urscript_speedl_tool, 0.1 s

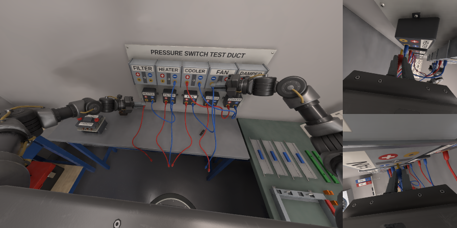R 223 359 506, -77 38 52, 42 91 -4, 12. L -183 523 536, 85 38 37, 42 -90 -5, 12. Base. Head 6 49. Camera 1531, 0 75 66, 100 0 0

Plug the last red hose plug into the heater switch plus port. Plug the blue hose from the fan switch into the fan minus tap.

speedl(in_tool([0.029, -0.001, 0.013, 0.00, 0.00, 0.00]), a=5) # right
rq_move(254) # right
speedl(in_tool([0.000, 0.000, 0.000, 0.00, 0.00, 0.00]), a=5) # left
rq_move(254) # left
set_base([0.000, 0.000, 0.00])
set_head([0.00, 0.00])
